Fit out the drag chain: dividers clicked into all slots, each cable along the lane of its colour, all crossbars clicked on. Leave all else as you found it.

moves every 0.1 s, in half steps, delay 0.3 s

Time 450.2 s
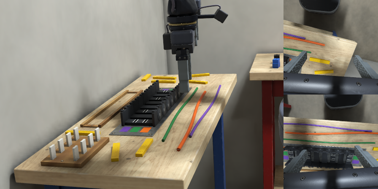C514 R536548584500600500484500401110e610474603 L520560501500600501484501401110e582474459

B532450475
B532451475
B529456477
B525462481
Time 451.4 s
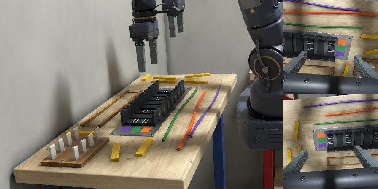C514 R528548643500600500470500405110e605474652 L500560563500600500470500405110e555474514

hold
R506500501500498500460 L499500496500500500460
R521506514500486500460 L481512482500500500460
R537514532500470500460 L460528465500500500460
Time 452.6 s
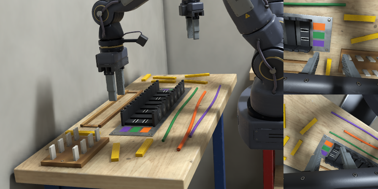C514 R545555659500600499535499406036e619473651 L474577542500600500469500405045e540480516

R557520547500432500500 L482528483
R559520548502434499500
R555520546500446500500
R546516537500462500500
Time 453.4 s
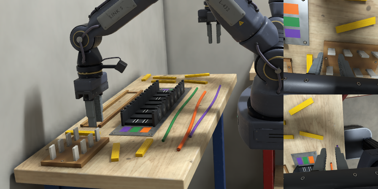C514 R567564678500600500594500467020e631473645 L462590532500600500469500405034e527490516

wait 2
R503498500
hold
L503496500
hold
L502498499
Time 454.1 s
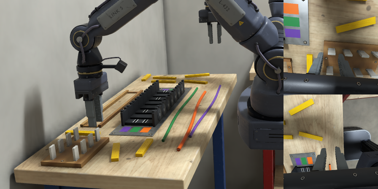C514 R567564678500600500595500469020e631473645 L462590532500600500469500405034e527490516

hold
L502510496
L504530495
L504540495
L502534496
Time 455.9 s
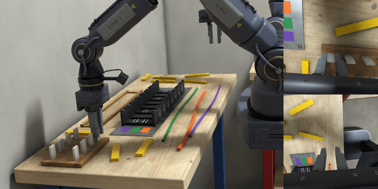C514 R567564678500600500595500469020e631473645 L462597531500600500469500405019e524492516

L556464573499500508500
L567486590500500510500
L567498590500500510500
L565508588500500510500
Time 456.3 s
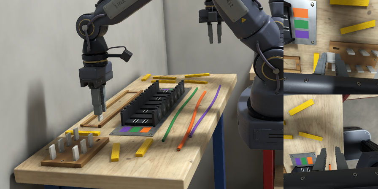C514 R567564678500600500595500469020e631473645 L466582537498600500469499405019e533485516

L565520588499500508500
L550534565499500506500
L526548533
L508542507
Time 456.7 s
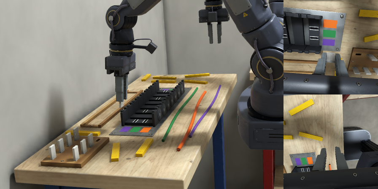C514 R567564678501600500595500469020e631473645 L481581557490599499469496405019e541479522

L502520499
R503498498 L502504499501500502500
hold
hold
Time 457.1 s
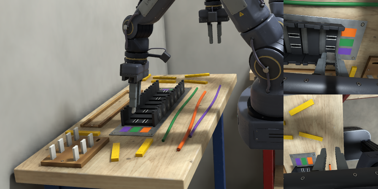C514 R567564678501600500595500469020e631473645 L487590566487599498469495405019e539480529

L501510494
L502522493500498500500
L502524496
L503518498
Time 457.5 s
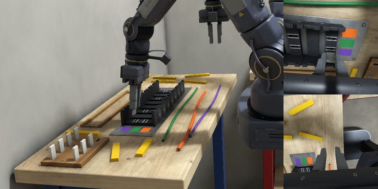C514 R568564678500600500595500469020e631473645 L487590566487599499469495405019e539480529

L506510501
L508506501500500497500
L503506500501500484500
L496508498503500475500
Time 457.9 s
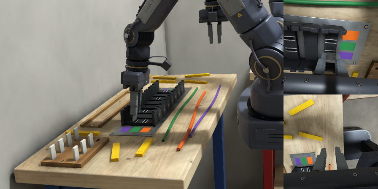C514 R567564678500600500595500469020e631473645 L487595566487599499470495405019e537481531

L498518497503500480500
L500524497
L500522497
L500520497
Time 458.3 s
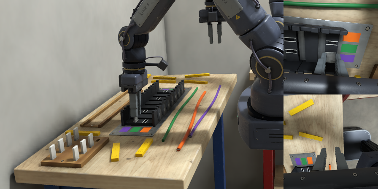C514 R567564678500600500595500469020e631473645 L487597566497600500470499405019e533484530

L500508497
L500498497
L500494497
hold
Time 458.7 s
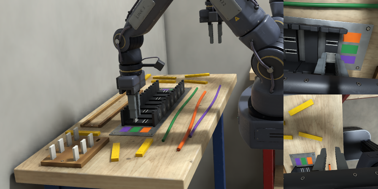C514 R568564678500600500595500469020e631473645 L487597566500600500470500405019e531485530

hold
R503498498
L502494499500500500515
hold
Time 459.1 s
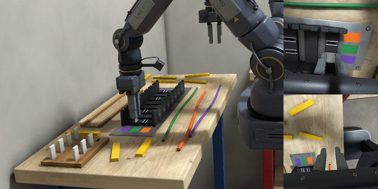C514 R567564678500600500595500468020e631474645 L487597566500600500470500405019e531485530

hold
hold
L500494497
L499470496
L491444492
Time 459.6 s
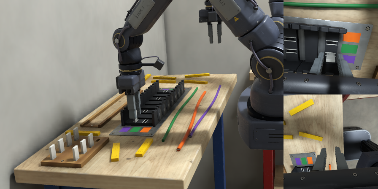C514 R568564678500600500595500469020e631473645 L487597566500600500470500405034e532485529

L457446467
L418460437
L398482420500500500500
L394494418
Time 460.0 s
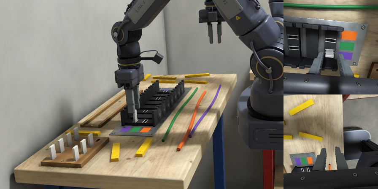C514 R568564678500600500595500469020e631473645 L486591565500600500470500405034e534483527

L395500419
L399504424
L421516440
L444524457
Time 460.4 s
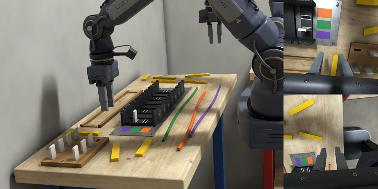C514 R567564678500600500595500469020e631473645 L466585550501600500469500405034e528488522

L473518478
hold
hold
hold
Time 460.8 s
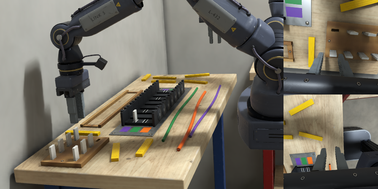C514 R567564678500600500595500469020e631473645 L448589536501600500469500405034e517499520

L501518502
L502538503
L504540502
L503528500500500500466
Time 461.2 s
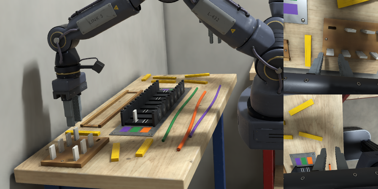C514 R568564678500600500595500469020e631473645 L447589536500600500469500405034e517499520

L502514499
hold
hold
hold
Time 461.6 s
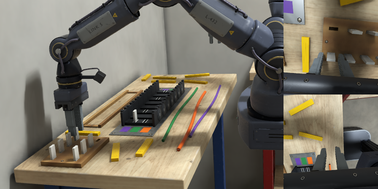C514 R567564678500600500595500469020e631473645 L447597536500600500469500405034e515502520

hold
L502494499
L502470499
L504442502
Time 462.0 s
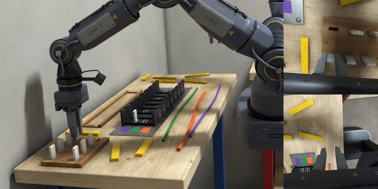C514 R568564678500600500595500469020e631473645 L447598536500600500469500405019e514502520

L521424511500500503500
L544424524
L572448538499500506500
L589478547499500506500
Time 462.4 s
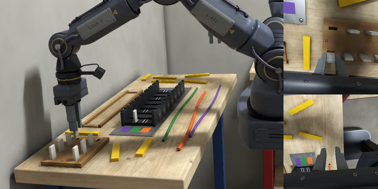C514 R567564678500600500595500469020e631473645 L447592536500600500469500405019e516500520

L597492554500500507500
L598498556499500508500
L600500554499500508500
L599502553500500507500
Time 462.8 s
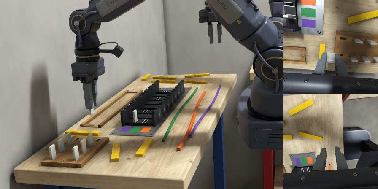C514 R568564678501600500595500469020e631473645 L461580544496600499470498405019e529487520

L596514552499500506500
L585528545499500506500
L555542529
L520546510
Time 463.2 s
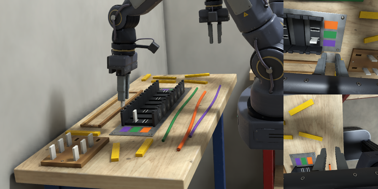C514 R568564678501600500595500469020e631473645 L483581556489599499470496405019e543478520

L504532502
L502510499
hold
hold
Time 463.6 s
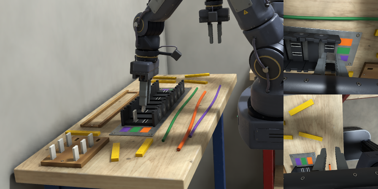C514 R568564678500600500595500469020e631473645 L495589563487599498470494405019e544477525

hold
hold
L500500497
hold
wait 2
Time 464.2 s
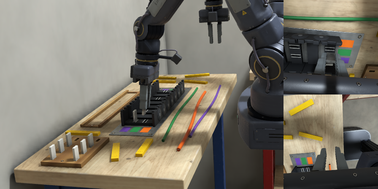C514 R568564678500600500595500469020e631473645 L495590563487599499470495405019e543478526

L500512497
L500524497
L502522499
L504516499
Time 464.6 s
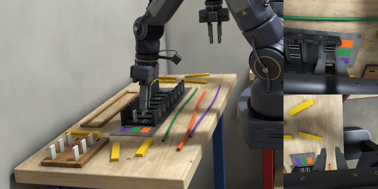C514 R568564678500600500595500469020e631473645 L495591563487599499470495405019e543478525

L507510500
L508506501500500497500
L503506500502500486500
L497510500503500475500
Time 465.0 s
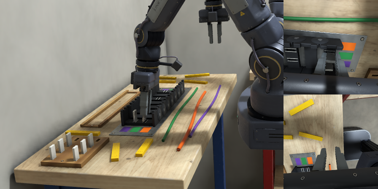C514 R568564678500600500595500469020e631473645 L495595563487599499470495405019e541479528

L497522500504500479500
L499534498
L502538499
L500532497
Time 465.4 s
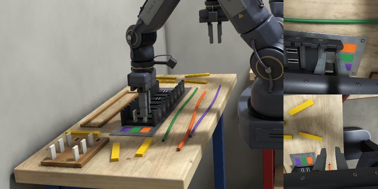C514 R568564678500600500595500469020e631473645 L495596563499600499470499405019e537481527

L502502496
L502490496
L502488496
hold
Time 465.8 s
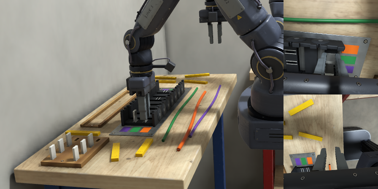C514 R568564678500600500595500469020e631473645 L495598563500600501469500405019e534483527

hold
hold
L502488496499500498515
hold
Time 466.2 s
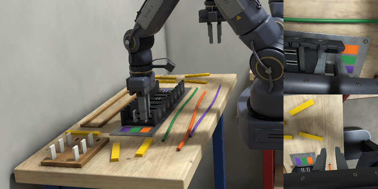C514 R567564678500600500595500469020e631474645 L495598563500600501469500405019e535483527

hold
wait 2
L500498500
L500496500
L502474499
